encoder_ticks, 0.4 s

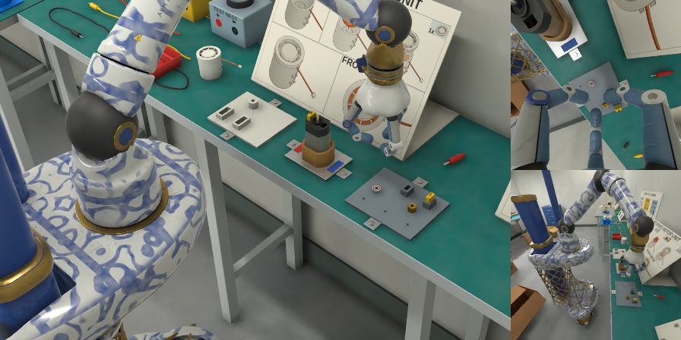R joints -7 43 -51 101 39 57 -3, 467 -235 105, -1 1 -100, 54 -84 -1, 24, tips 0 -20 132, 18 10 132, -18 10 133. Torso joints 519. Base. Camera -404 -877 1031, 49 55 -67, 71 -70 -7
1973,2534,1463,3192,2495,2699,2014,24,0,-20,132,18,10,132,-18,10,133,519,0,0,2048

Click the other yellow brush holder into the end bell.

2152,2616,1552,3051,2487,2701,1754,25,0,-19,132,18,10,132,-17,10,133,518,0,0,2048
